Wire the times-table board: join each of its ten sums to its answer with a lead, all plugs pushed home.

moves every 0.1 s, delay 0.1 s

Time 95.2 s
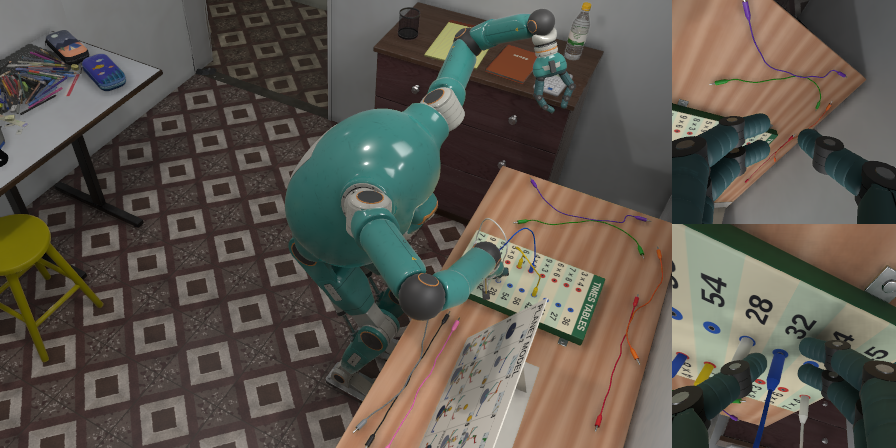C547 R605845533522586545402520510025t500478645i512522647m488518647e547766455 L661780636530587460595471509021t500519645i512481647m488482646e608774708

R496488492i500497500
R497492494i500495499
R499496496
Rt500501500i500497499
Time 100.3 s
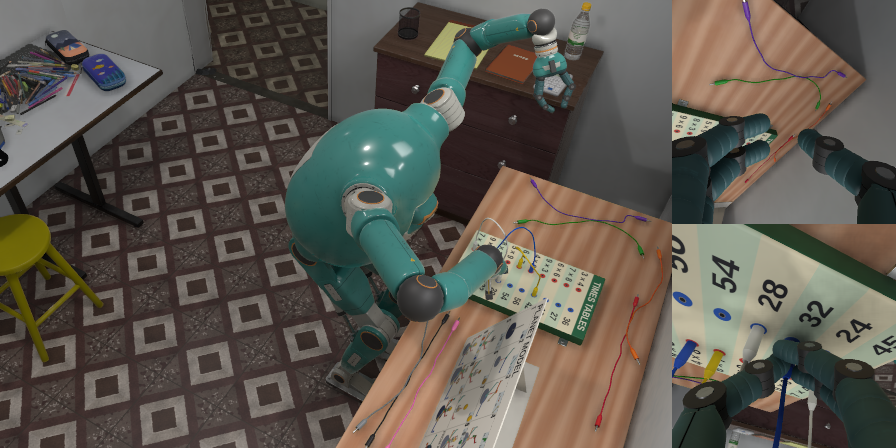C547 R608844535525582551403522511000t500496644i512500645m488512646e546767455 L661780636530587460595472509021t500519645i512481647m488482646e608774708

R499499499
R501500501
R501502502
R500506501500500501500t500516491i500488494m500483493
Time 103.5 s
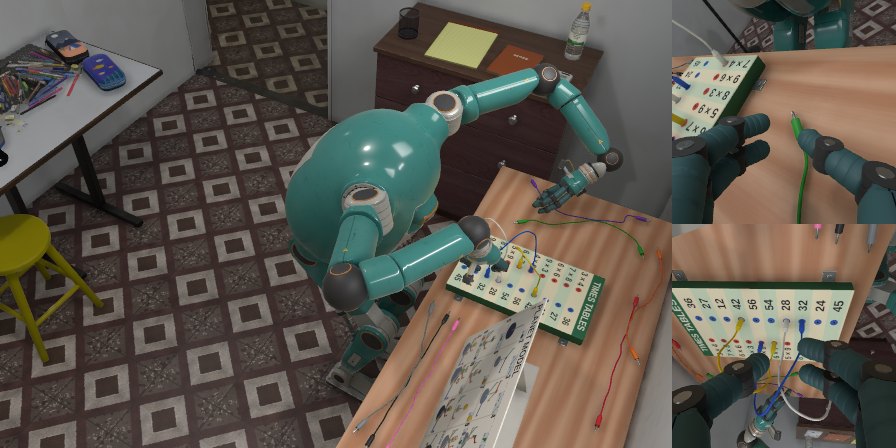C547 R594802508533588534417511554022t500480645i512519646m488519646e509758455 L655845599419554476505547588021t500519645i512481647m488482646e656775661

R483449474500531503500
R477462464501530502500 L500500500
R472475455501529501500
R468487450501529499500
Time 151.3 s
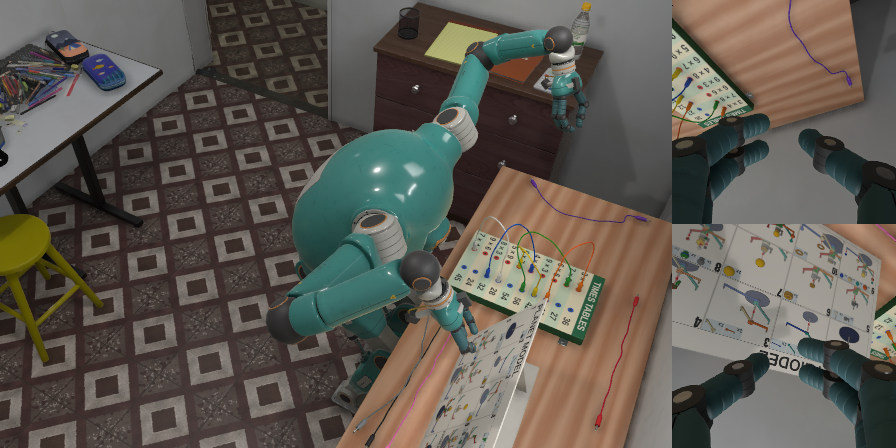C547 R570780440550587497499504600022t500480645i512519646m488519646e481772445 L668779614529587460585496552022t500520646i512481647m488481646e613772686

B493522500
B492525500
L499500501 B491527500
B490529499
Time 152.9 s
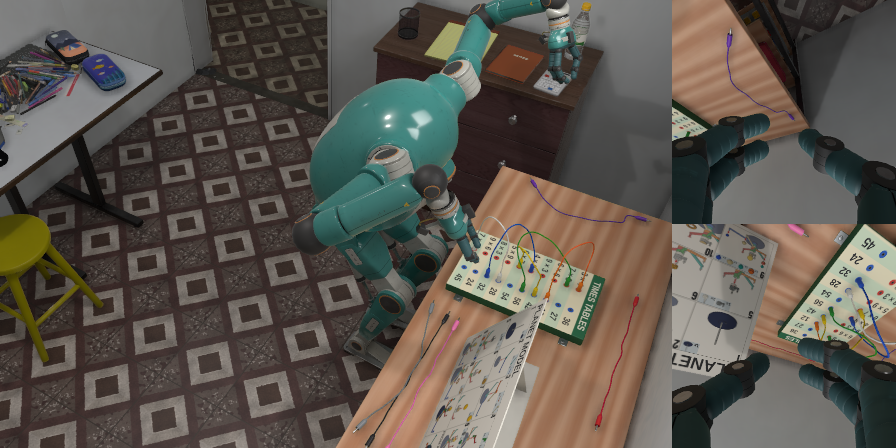C547 R581780500550587497500504600022t500480645i512519646m488519646e491772504 L679779674529587459585496552022t500520646i512481647m488481646e625772744

B488536500
B489535500
B489533500
B490531500
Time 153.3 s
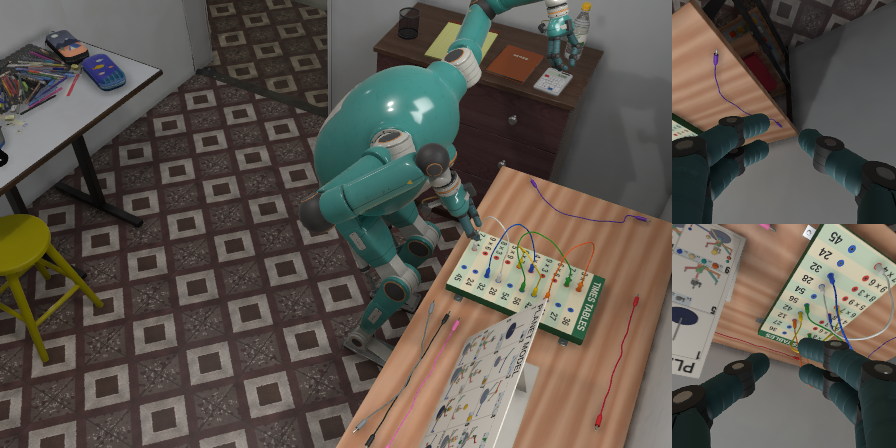C547 R584780517550587497500504600022t500480645i512519646m488519646e494772521 L682779690529587459585496552022t500520646i512481647m488481646e628772761

B490529500
B491527500
B492524500
B493521499
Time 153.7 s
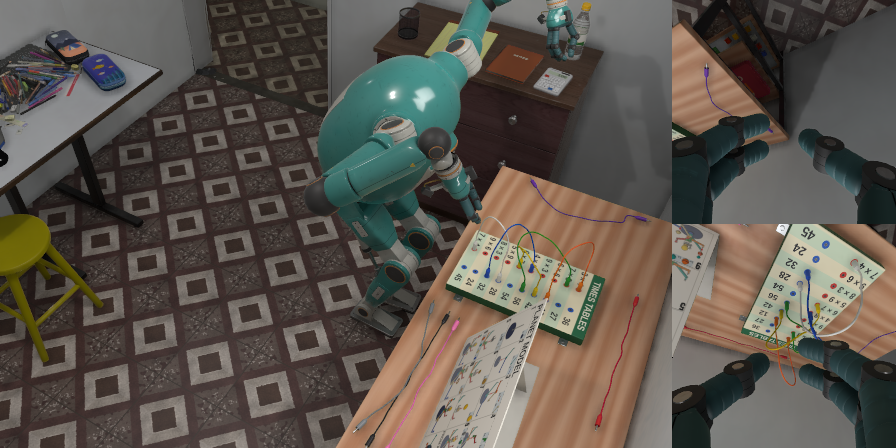C547 R587780530550587497500504600022t500480645i512519646m488519646e497772535 L684779703529587459585496552022t500520646i512481647m488481646e630772775

B494519499
B495516500
B496513500
B496510500
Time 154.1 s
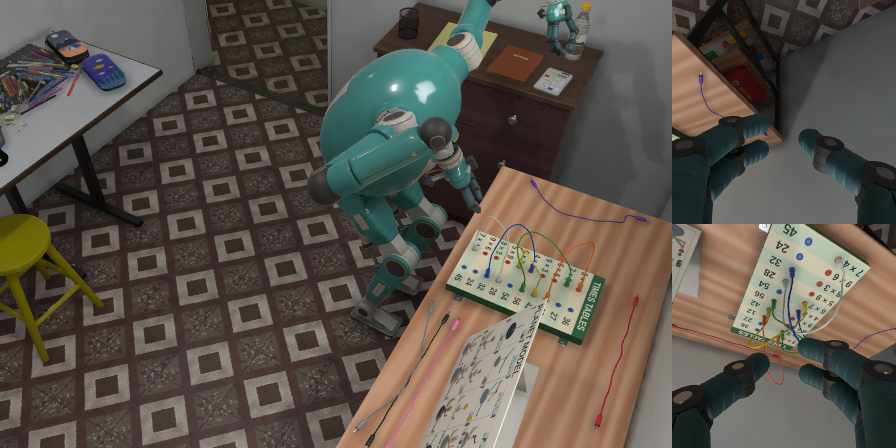C547 R588780538550587496500504600022t500480645i512519646m488519646e498772543 L686779711529587459585496552022t500520646i512481647m488481646e632772783

B497507500
hold
hold
hold
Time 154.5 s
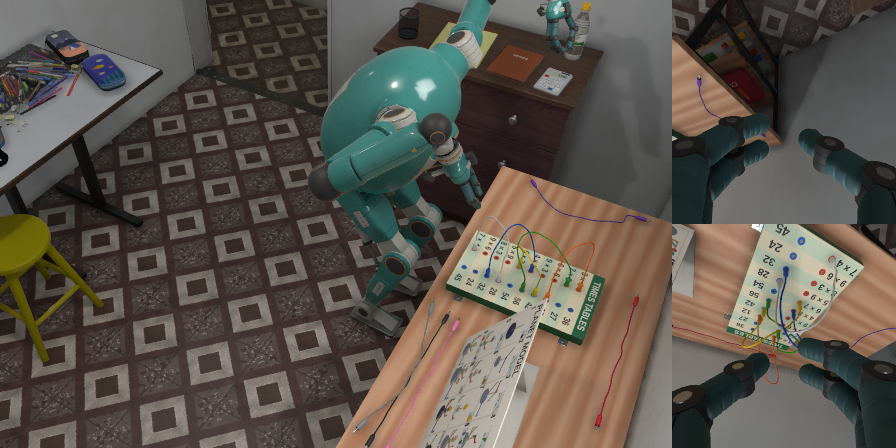C547 R588779541550587496500504600022t500480645i512519646m488519646e499772547 L686779714529587459585496552022t500520646i512481647m488481646e632772787

hold
hold
R508505510501501501500
R517512521504501502500
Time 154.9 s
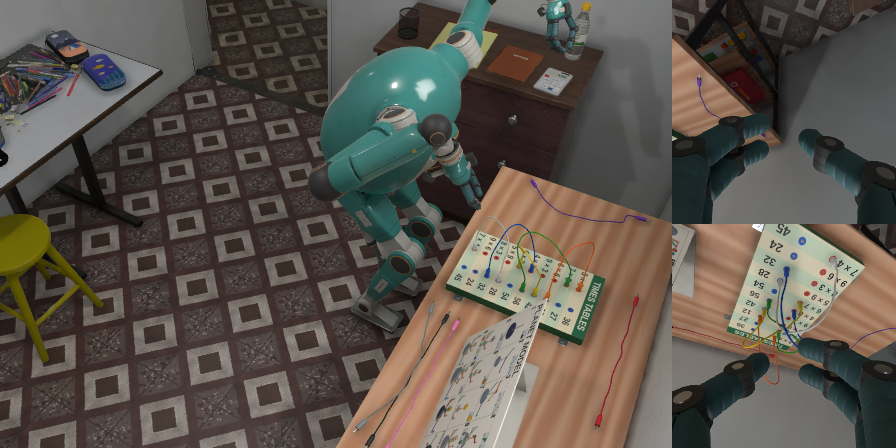C547 R589780541550587497500504600022t500480645i512519646m488519646e499772547 L686779714529587459585496552022t500520646i512481647m488481646e632772787

R528521532509503504500
R536528541514505506500
R540530545517507508500
R541529546519507510500
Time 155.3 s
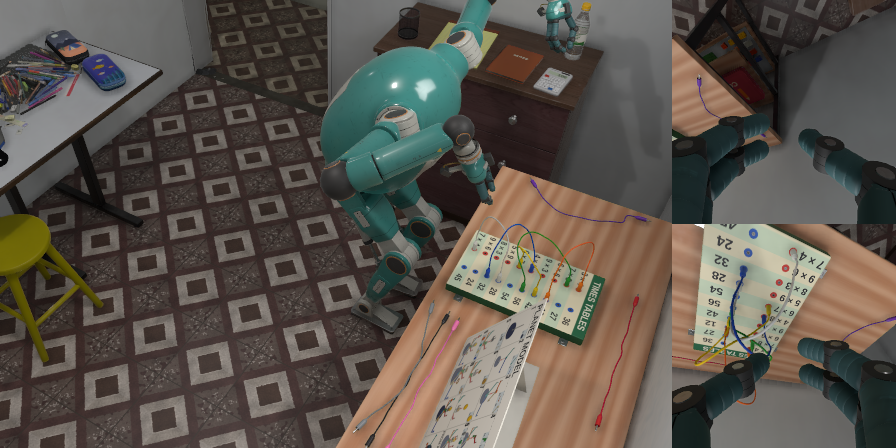C547 R600788554544589505505492600022t500480645i512519646m488519646e507767542 L686779714529587459585496552022t500520646i512481647m488481646e632772787

R541523547520508511500
R542517548521509512500
R544511549521509513500e566484491
R544506549521509515500
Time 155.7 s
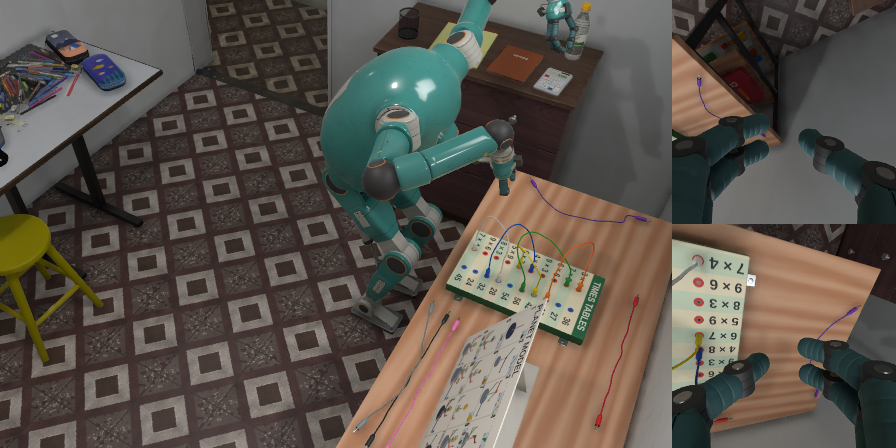C547 R620799578529591531523462590022t500480645i512519646m488519646e531759534 L686779714529587459585496552022t500520646i512481647m488481646e632772787

R544504549520509516500
R544507549520508516500
R543511549519508516500e565504511
R542516548518508517500e563509515
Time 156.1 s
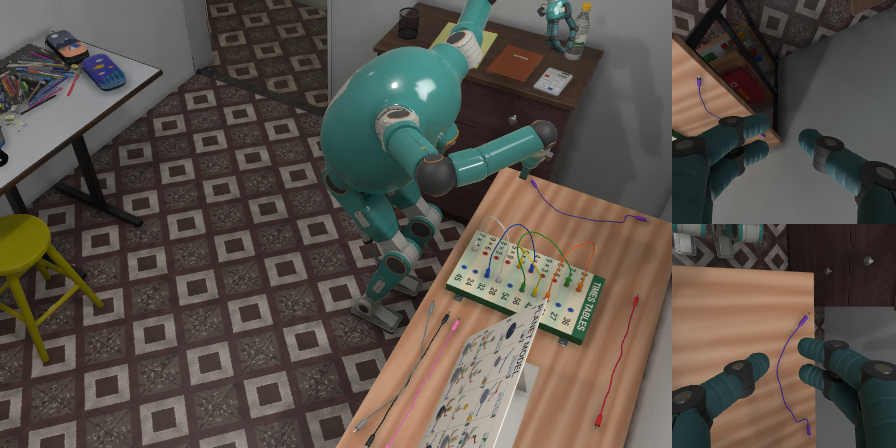C547 R640802600512583555546446571022t500480645i512519646m488519646e562756535 L686779714529587460585496552022t500520646i512481647m488481646e632772787

R540525545517507517500e559520516
R537536541517506517500e557540516
R530549533515506517500e546559513 Le500501500
R523557525514505515500e534567512
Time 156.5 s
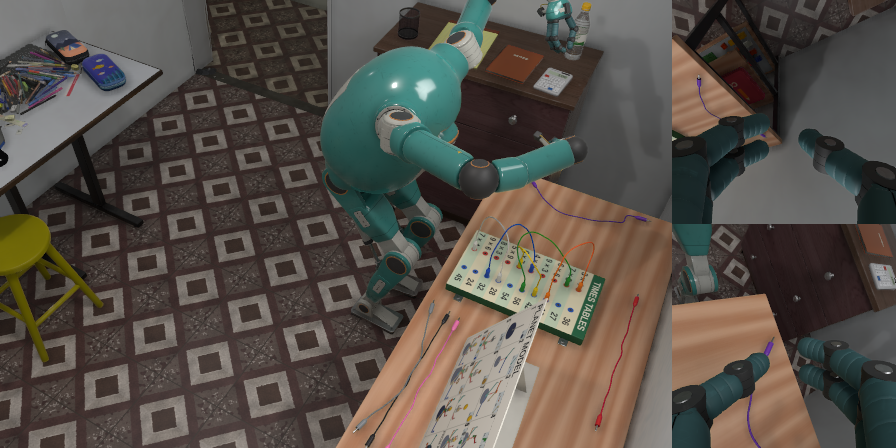C547 R656815619498568574567446551022t500480645i512519646m488519646e589765542 L686780714529587459585496552022t500520646i512481647m488481646e632772787

R516563518512504513500e523571513
R510564514509503511500e516563515
R505549511505502506500
R503529507
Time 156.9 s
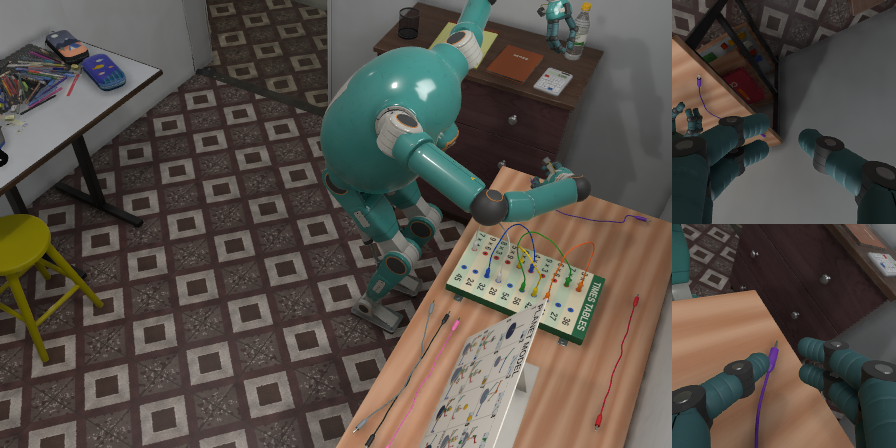C547 R663841627490554584579453539022t500480645i512519646m488519646e601795548 L686779714529587459585496552022t500520646i512481647m488481646e632772787

R501513503
hold
hold
hold
R499504506t500503500i500497500m500497500
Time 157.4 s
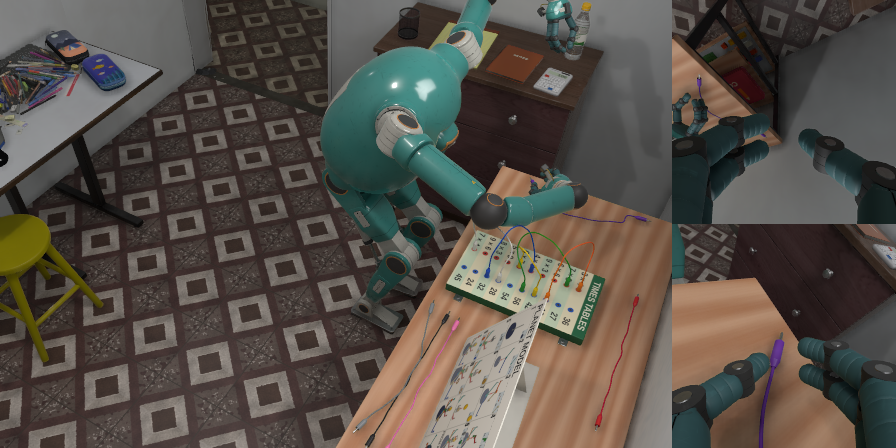C547 R663846629491554584579453539022t500480645i512519646m488519646e602800550 L686779714529587459585496552022t500520646i512481647m488481646e632772787

R498508512500499500500t500503499i500498500m500499500
R498511513t500508497i500494498m500495498
R499511510t500502500i500499500m500499500
R499510507t500506499i500496499m500495499
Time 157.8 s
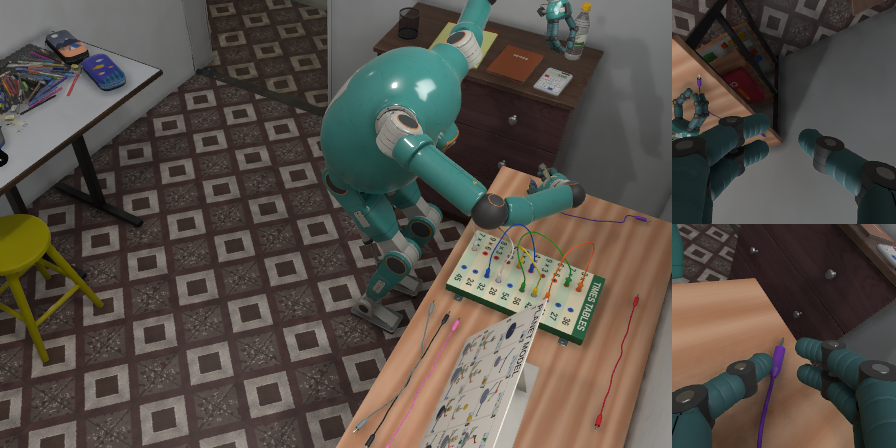C547 R662849633490554584579453540016t500484644i512516646m488517646e603802552 L686779714529587459585496552022t500520646i512481647m488481646e632772787

R499509505t500499502i500499501m500500501
R500509502t500502501i500497501m500497501
R500509500t500502501i500497501m500497501
R500507500t500504500i500496500
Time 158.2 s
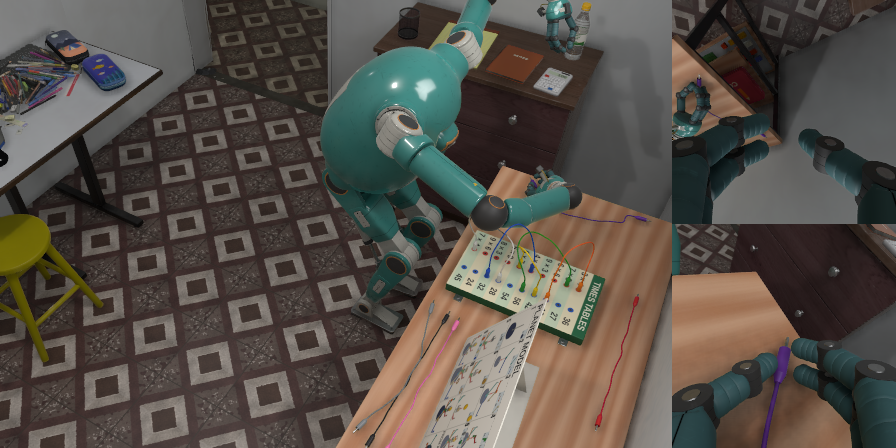C547 R662854635490554584579453540011t500486645i512514646m488515646e604805553 L686779714529587459585496552022t500520646i512481647m488481646e632772787

R500505500t500504500i500495500m500495500
R500505500t500501501i500495500m500495500
R501505500t500497501i500495500m500499500
Rt500498501i500499500m500497499
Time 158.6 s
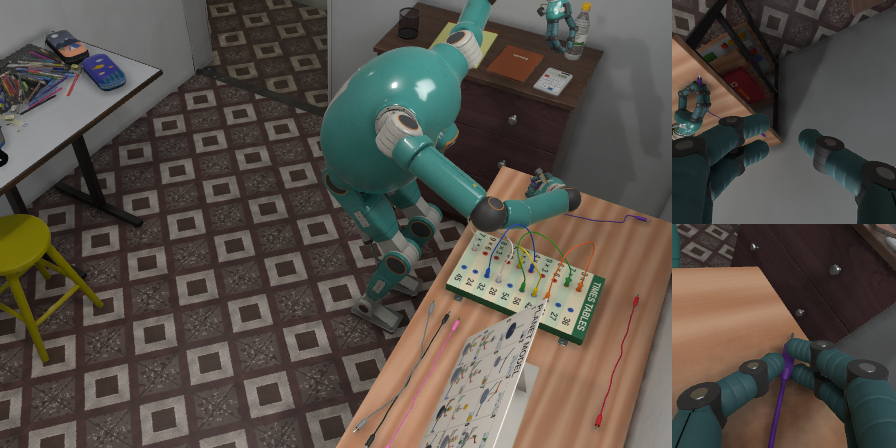C547 R662855635490553584579453539001t500492644i512509647m488513647e604806553 L686779714529587459585496552022t500520646i512481647m488481646e632772787

R500505500499500500500t500505498i500496498m500493497
Rt500511495i500492496m500488495
Rt500514493i500489494m500484493
Rt500512494m500483493
